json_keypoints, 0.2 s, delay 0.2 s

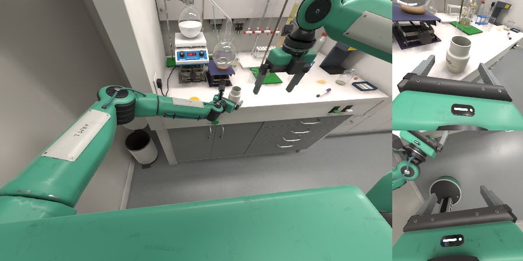R 489 -313 1160, 0 0 -100, 0 -100 0, 110. L 698 -265 957, 71 -66 -26, -68 -73 0, 110. Camera 130 -10 1432, 60 -6 -80, -10 -100 0
{"right": {"points": [489.3, -312.5, 1280.4, 489.0, -247.5, 1160.4, 489.0, -377.5, 1160.4]}, "left": {"points": [613.0, -185.8, 988.3, 653.7, -312.2, 956.9, 742.1, -216.9, 956.6]}}

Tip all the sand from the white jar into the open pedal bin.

{"right": {"points": [489.0, -312.2, 1280.4, 488.9, -247.3, 1160.4, 488.9, -377.3, 1160.5]}, "left": {"points": [650.7, -221.9, 974.1, 691.4, -348.4, 942.7, 779.8, -253.0, 942.5]}}
